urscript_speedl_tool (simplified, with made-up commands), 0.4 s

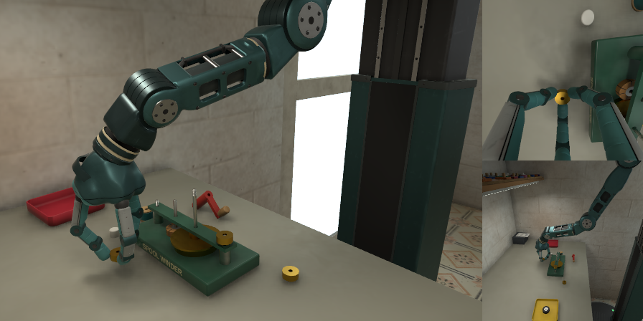R -190 301 484, 0 100 0, 99 0 16, 21, tips 0 -19 152, 16 9 153, -16 9 152. Base. Camera 340, 0 31 95, 100 0 0

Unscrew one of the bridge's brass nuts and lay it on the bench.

speedl(in_tool([0.000, 0.000, 0.012, 0.00, 0.00, 0.00]), a=5)
rq_move(245)
set_thumb([0.000, 0.000, 0.000])
set_index([0.000, 0.000, 0.000])
set_middle([0.000, 0.000, 0.000])
set_base([0.000, 0.000, 0.000])
